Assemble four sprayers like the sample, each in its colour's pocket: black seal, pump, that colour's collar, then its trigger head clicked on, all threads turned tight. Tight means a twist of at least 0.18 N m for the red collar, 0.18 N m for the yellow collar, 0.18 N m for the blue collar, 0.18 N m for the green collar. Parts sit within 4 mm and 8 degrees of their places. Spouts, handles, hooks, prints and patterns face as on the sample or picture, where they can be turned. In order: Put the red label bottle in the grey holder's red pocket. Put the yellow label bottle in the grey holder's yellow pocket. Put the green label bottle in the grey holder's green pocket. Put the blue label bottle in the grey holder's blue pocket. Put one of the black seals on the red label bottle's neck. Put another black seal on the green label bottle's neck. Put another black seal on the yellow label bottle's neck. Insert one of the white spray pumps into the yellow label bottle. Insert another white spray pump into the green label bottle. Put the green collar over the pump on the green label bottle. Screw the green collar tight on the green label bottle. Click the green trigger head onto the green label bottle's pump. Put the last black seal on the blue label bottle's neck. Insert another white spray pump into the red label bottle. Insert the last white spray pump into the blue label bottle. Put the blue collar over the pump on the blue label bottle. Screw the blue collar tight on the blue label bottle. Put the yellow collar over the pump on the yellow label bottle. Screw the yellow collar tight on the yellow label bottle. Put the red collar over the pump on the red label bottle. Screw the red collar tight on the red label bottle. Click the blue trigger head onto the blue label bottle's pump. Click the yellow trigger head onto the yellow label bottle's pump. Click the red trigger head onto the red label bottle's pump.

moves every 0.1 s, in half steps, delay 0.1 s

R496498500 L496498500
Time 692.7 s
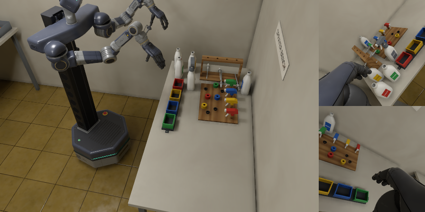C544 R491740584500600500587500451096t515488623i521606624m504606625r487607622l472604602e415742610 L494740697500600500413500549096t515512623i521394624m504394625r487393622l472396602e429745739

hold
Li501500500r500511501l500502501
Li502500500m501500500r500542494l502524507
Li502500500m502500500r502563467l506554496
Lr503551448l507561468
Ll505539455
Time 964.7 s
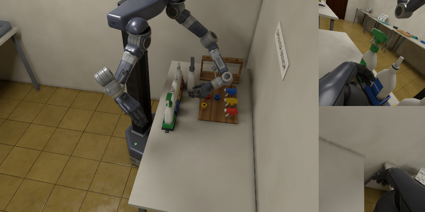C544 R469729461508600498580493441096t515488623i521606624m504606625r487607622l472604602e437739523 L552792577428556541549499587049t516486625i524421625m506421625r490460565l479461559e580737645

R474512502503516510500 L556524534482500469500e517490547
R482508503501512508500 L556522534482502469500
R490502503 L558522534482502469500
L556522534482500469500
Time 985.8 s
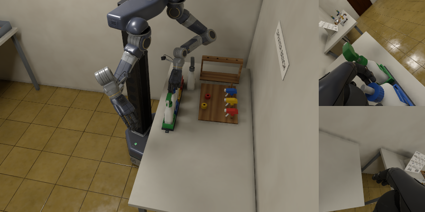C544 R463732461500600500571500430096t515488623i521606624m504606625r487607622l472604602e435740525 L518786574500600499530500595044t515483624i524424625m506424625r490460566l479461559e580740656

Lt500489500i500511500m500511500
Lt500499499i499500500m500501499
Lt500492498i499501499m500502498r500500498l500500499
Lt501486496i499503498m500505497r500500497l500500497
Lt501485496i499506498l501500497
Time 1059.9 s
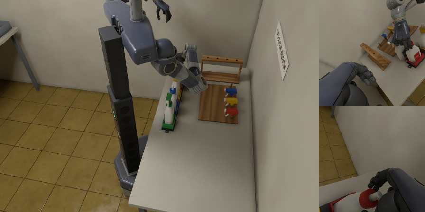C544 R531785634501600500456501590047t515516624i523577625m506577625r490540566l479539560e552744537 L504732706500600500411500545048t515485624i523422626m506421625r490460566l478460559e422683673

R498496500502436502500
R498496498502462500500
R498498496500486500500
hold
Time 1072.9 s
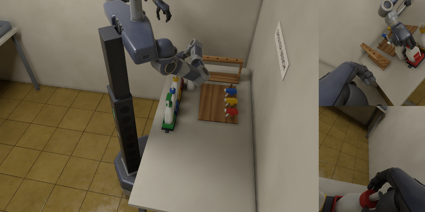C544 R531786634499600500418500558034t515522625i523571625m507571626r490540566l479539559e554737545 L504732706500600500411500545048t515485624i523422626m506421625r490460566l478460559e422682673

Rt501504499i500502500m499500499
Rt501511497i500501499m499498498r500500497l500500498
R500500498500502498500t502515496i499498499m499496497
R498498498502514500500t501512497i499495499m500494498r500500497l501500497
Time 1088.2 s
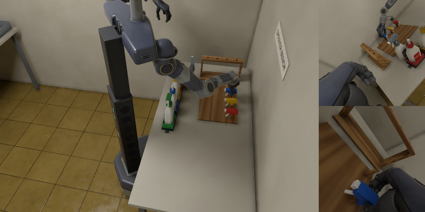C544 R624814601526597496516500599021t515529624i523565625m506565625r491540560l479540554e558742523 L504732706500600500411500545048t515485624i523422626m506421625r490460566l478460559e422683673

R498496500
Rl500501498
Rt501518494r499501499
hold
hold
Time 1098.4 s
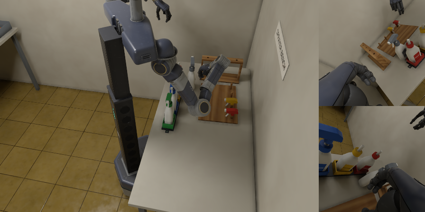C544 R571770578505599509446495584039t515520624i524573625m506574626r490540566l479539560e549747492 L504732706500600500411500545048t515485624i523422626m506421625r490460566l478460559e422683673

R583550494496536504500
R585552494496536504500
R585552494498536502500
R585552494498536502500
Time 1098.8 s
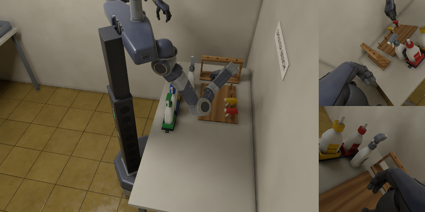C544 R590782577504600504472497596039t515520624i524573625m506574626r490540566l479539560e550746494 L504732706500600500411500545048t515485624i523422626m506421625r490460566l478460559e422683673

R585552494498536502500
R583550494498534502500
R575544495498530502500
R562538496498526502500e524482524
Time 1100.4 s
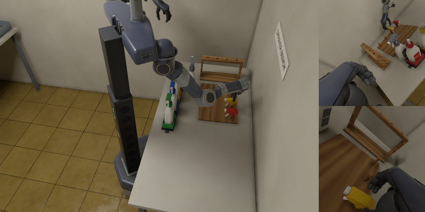C544 R620809577500600500516500599039t515520624i524573625m506574626r490540566l479539560e557743506 L504732706500600500411500545048t515485624i523422626m506421625r490460566l478460559e422683673

R498526496
R498512498
hold
hold
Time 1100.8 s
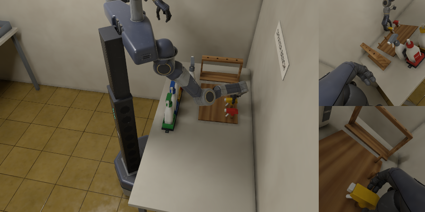C544 R620814577500600500516500599039t515520624i524573625m506574626r490540566l479539560e557744509 L504732706500600500411500545048t515485624i523422626m506421625r490460566l478460559e422683673

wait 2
Rt500509500i500492500m500491500
Rt500512500i500489500m500487500
Rt500511500i500489500
R498500498t501505499i500498500m500497499l500500499
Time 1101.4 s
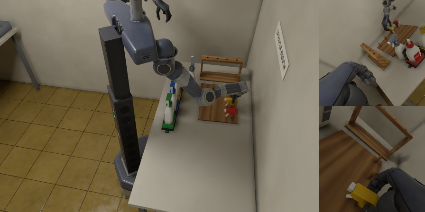C544 R620814577500600500516500599023t515527625i524566626m506565626r490540566l479539560e557744509 L504732706500600500411500545048t515485624i523422626m506421625r490460566l478460559e422683673

Rt502512496i499497498m500496497r500500497l501500498
Rt502520493i499494497m499493495l501500497
Ri499492497m499492496r500500497
Rt502519494i499490497m499490496r500500497l501500497
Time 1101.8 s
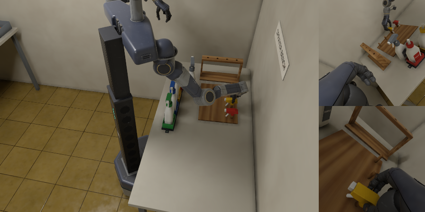C544 R620814576500600500516500599021t515529624i523566625m506565625r490540564l479539558e557744509 L504732706500600500411500545048t515485624i523422626m506421625r490460566l478460559e422683673

Rr500500497
Rr500500497l501500498
Rr500500497l500500498
hold
Rr500501497l500501498
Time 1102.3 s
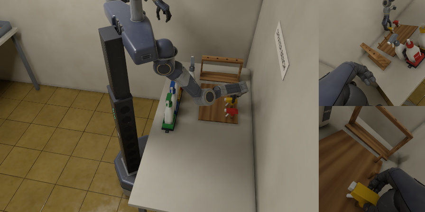C544 R620814576500600500516500599021t515529624i524566625m506565625r491540559l479539554e557744509 L504732706500600500411500545048t515485624i523422626m506421625r490460566l478460559e422683673

R498496500
hold
Rt501519494r499501499l500501499
hold
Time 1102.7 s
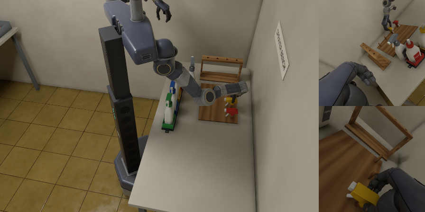C544 R620814577500600500516500599021t515529624i524565625m506565625r491541557l479540552e557744509 L504732706500600500411500545048t515485624i523422626m506421625r490460566l478460559e422683673

hold
R498490498t502527490i498486496m500486495r500502499l500501499
R498480498t503531487i498484495m500484493
R498470496i498484495
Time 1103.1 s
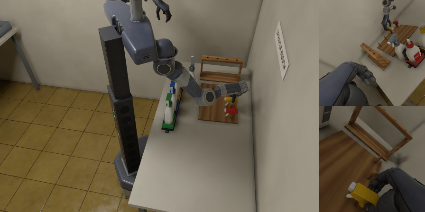C544 R620813577500600500516500599020t514530624i523565625m506565625r490543556l478541551e557744509 L504732706500600500411500545048t515485624i523422626m506421625r490460566l478460559e422683673

R498462496500498500500t504532487m499484493
R496456498500492500500
R492450499500484502500e517480491
R484444503500478502500e519478489
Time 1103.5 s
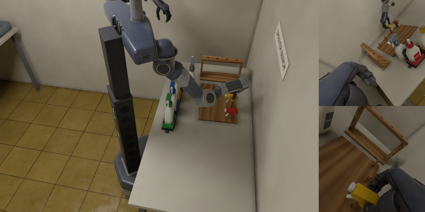C544 R619804577500600500512500599020t514530624i524565625m506565625r490543556l478542551e557743506 L504732706500600500411500545048t515485624i523422626m506421625r490460566l478460559e422683673

R474442504500476500500
R459440507500474502500
R447440510500470502500
R437442514500468502500
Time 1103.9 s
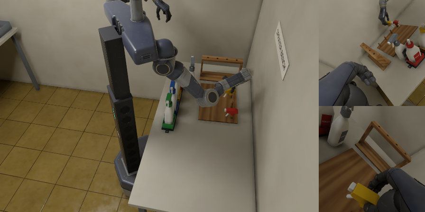C544 R612791579499600499492501600020t514530624i524565625m506565625r490543556l478542551e560740503 L504732706500600500411500545048t515485624i523422626m506421625r490460566l478460559e422683673

R429444517500466502500
R423448519500464502500
R421454519500464502500e508490503
R417460518498464502500
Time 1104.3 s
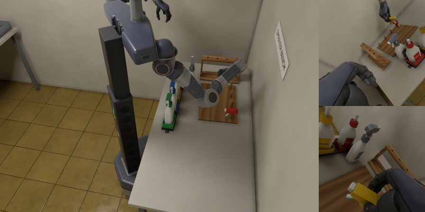C544 R596779583499600499466501594020t514530624i524565625m506565625r490543556l478542551e560739502 L504732706500600500411500545048t515485624i523422626m506421625r490460566l478460559e422683673

R416462520498464502500
R414464522500464504500
R414468522500464504500
R412474522500464502500
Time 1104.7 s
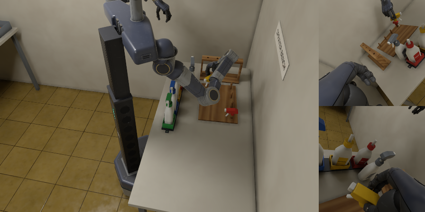C544 R578771587498600497442501581020t514530624i524565625m506565625r490543556l478542551e561738504 L504732706500600500411500545048t515485624i523422626m506421625r490460566l478460559e422683673

R410476522500466502500e510494527
R410480524500466502500e510492531
R412482526500464502500e509492541
R410484526500464502500e507492547
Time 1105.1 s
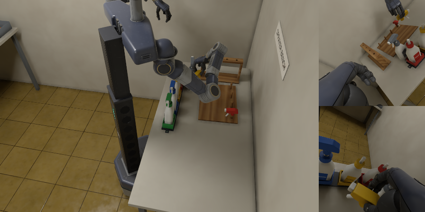C544 R558766593498600496422501562020t514530624i524565625m506565625r490543556l478542551e563737510 L504732706500600500411500545048t515485624i523422626m506421625r490460566l478460559e422683673

R410486526500466502500e505492550
R412488526500466502500e504492554
R416488524500466502500
R426490521500470502500
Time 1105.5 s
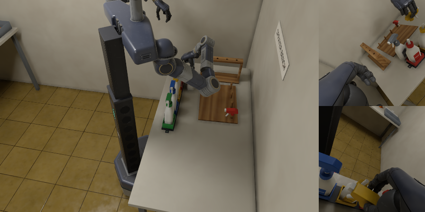C544 R538764599499600495408501539020t514530624i524565625m506565625r490543556l478542551e564735520 L504732706500600500411500545048t515485624i523422626m506421625r490460566l478460559e422683673

R439492518500476502500
R451494513500482502500
R463496507500488502500
R480498503500494500500
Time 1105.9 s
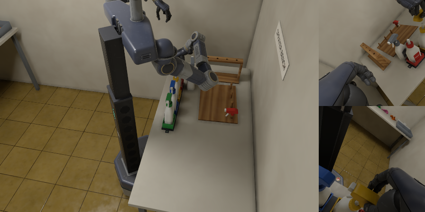C544 R526762603498600494403500522020t514530624i524565625m506565625r490543556l478542551e563734531 L504732707500600500411500545048t515485624i523422626m506421625r490460566l478460559e422683673

R494500498502498500500
hold
hold
R498498498500500500500
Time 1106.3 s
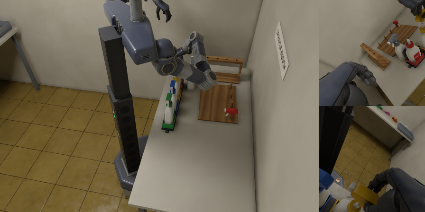C544 R524762603498600495402499521020t514530624i524565625m506565625r490543556l478542551e563734532 L504732706500600500411500545048t515485624i523422626m506421625r490460566l478460559e422683673

hold
R498500498500502500500
R500504498500508500500
R500508496498512500500
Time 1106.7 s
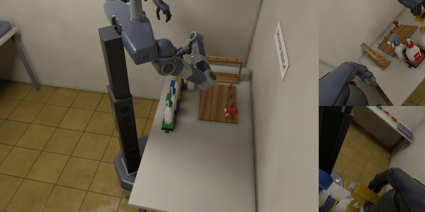C544 R524762604498600495402499521020t514530624i524565625m506565625r490543556l478542551e563734532 L504732707500600500411500545048t515485624i523422626m506421625r490460566l478460559e422683673

R500508496498514502500
R500508498500510502500
R500508498
R498508498i498483494
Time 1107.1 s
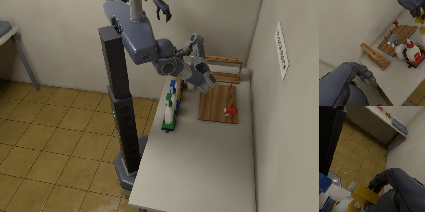C544 R524764604497600494405499530020t514530624i524565625m506565625r490543556l478542551e562736530 L504732706500600500411500545048t515485624i523422626m506421625r490460566l478460559e422683673

R498508498
R500508496
R500508496
R498508498
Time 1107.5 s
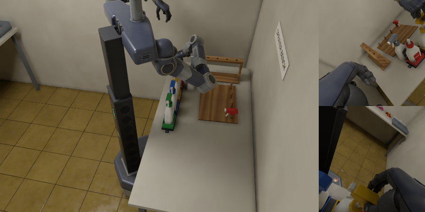C544 R525766604497600494405499530020t514530624i524565625m506565625r490543556l478542551e561737530 L504732707500600500411500545048t515485624i523422626m506421625r490460566l478460559e422683673

R498508498
R498510496
R498510496e502498496
R498508498
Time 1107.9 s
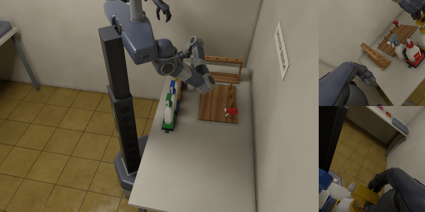C544 R524769604497600494405499530020t514530624i524565625m506565625r490543556l478542551e561738529 L504732706500600500411500545048t515485624i523422626m506421625r490460566l478460559e422683673

R500506498
hold
hold
R500514496500502498500
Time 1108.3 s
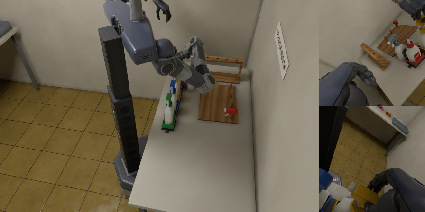C544 R524769604497600494405499530020t514530624i524564625m506565625r490543556l478542551e561737529 L504732706500600501411500545048t515485624i523422626m506421625r490460566l478460559e422683673

R500522494
R500522496
R500522496t505532486i497483494m500485494
R500528496
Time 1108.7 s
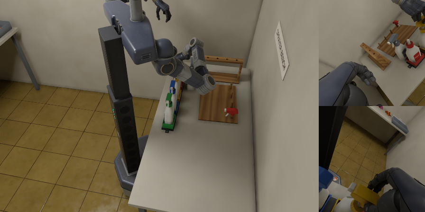C544 R524771604497600495405499531020t514530624i524564625m506565625r490543556l478542551e560738528 L504732706500600500411500545048t515485624i523422626m506421625r490460566l478460559e422683673

R502532496i497485495m499484493
hold
hold
R500512496
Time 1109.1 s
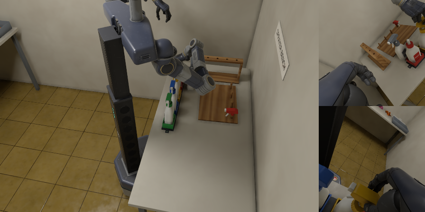C544 R524772604497600495405499531019t514530623i523564625m506565624r490543556l478542551e560739528 L504732706500600501411500545048t515485624i523422626m506421625r490460566l478460559e423683673

R500502496498498498500
R502500496500488498500
R500498496500478500500
R498498496500482500500
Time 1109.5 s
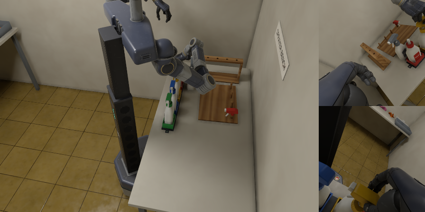C544 R525772604498600494403499525020t515530624i523565625m506565625r490543556l478542551e560738529 L504732707500600500411500545048t515485624i523422626m506421625r490460566l478460559e423683673

hold
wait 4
R500500496
hold
R498500496
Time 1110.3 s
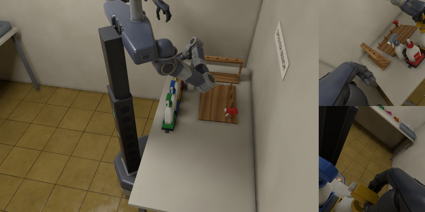C544 R525772603498600494402499519020t515530624i523565625m506565625r490543556l478542551e561737531 L504732706500600500411500545048t515485624i523422626m506421625r490460566l478460559e422683673

Rt503532487
hold
Rt501517495i499492498m500492497
R500502498t501500500i500500501m500499500
Rt501499500i500502500m500501500
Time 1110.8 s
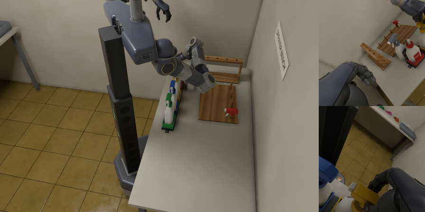C544 R525772603498600494402499519020t514529624i523565625m506565625r490543556l478542551e561737531 L504732706500600500411500545048t515485624i523422626m506421625r490460566l478460559e422683673

R498502496t501498500i500503500m500503500
R498496496t500497500i500504500m500504500
R498480496t500492500i500507500m500508500r500499502l500499501
R500464498m500506500r500500504l501497503
